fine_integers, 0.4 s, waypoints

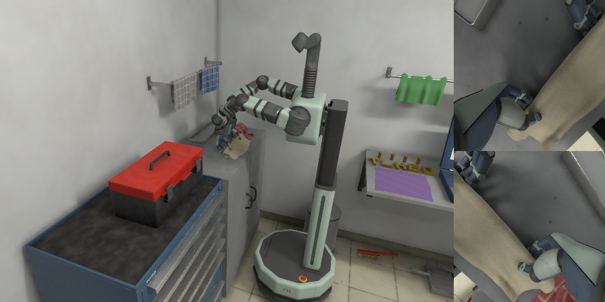R 467 -163 925, -76 3 -64, 64 -2 -76, 8, tips 13 29 103, 17 48 105, 3 51 104, -10 54 102. L 473 8 925, -77 3 -64, -64 2 77, 8, tips 13 -27 104, 18 -48 105, 4 -48 105, -10 -53 102. Base. Camera -88 1589 1734, 31 -85 -44, -94 -35 2
46724,-16309,92542,-17228,-16727,7716,759,1270,2907,10303,1711,4794,10455,325,5058,10441,-1003,5401,10194,47344,817,92516,16731,-17374,-8105,826,1272,-2739,10408,1794,-4827,10517,354,-4822,10527,-1003,-5308,10191,0,0,0

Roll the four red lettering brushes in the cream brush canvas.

47063,-16296,92186,-17399,-16920,7499,0,1305,3202,10210,1767,4496,10396,321,5139,10445,-1007,5440,10198,47720,821,92142,16944,-17585,-7900,793,1290,-2793,10404,1794,-4799,10506,356,-4808,10525,-1001,-5314,10188,-12,3,1
